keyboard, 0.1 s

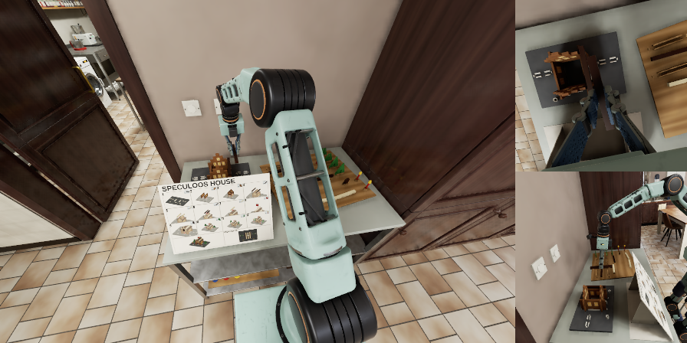R -110 498 652, -3 99 16, 97 -1 23, 14. Base. Camera 743, 0 70 71, 100 0 0

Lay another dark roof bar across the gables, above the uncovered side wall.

> a23 f5 w4 x6
